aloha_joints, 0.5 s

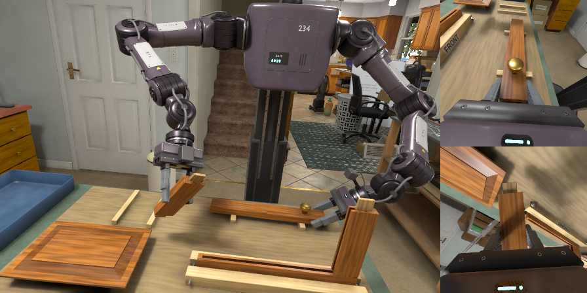R joints 76 70 -103 109 -25 -28 73, 558 -284 161, 64 9 -76, -50 80 -33, 49. L joints 26 43 -54 80 -56 17 7, 408 85 35, -6 -81 -58, -100 7 0, 49. Torso joints 850. Base. Camera 1075 -174 495, -93 -4 -36, -6 100 5
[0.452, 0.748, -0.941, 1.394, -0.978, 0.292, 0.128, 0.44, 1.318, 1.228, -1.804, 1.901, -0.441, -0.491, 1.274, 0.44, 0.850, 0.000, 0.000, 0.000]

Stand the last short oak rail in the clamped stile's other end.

[0.450, 0.749, -0.939, 1.395, -0.979, 0.298, 0.129, 0.35, 1.251, 1.130, -1.851, 1.906, -0.051, -0.678, 1.389, 0.35, 0.849, 0.000, 0.000, 0.000]
